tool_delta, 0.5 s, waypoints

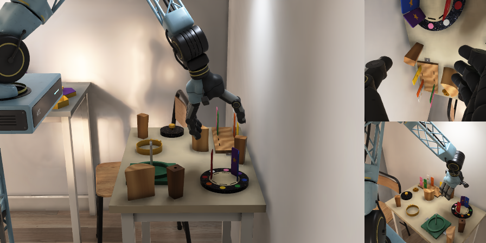R 107 498 1363, 31 93 20, -95 29 14, 117, tips 0 -74 177, 30 67 179, 0 66 178, -30 66 178. Camera 1462, 0 34 94, 100 1 0

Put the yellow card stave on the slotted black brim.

R476497507504505498466t500515500i500480500m500479500r500479500
